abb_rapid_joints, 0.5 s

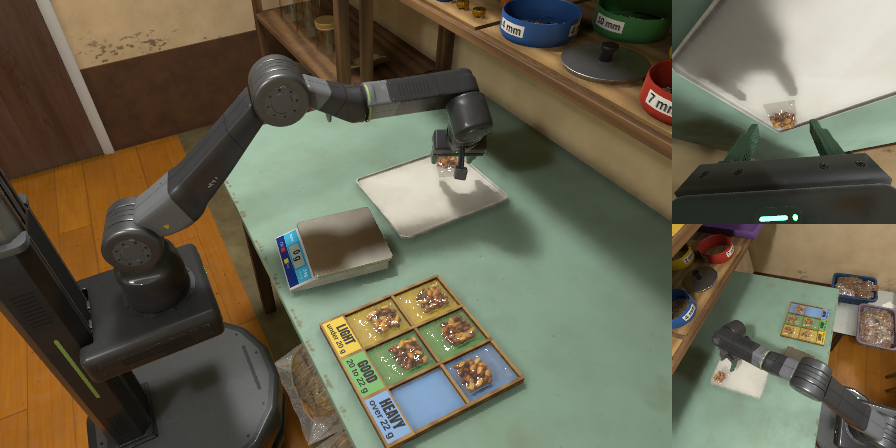R joints 12 58 33 33 80 -77, 792 -87 73, 26 50 -83, -88 47 0, 72. Torso joints 302. Base. Camera 161 -865 781, 28 68 -68, 90 -42 -5
MoveAbsJ [11.9,58.1,32.9,33.2,80.1,-77.1], vmax, fine, tool0;
g_MoveTo 72.2;
Set_torso [302.0];
Set_base [0.0,0.0,0.0];

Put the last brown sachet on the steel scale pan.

MoveAbsJ [7.8,63.2,24.9,32.8,82.2,-74.9], vmax, fine, tool0;
Set_base [0.0,0.1,0.0];
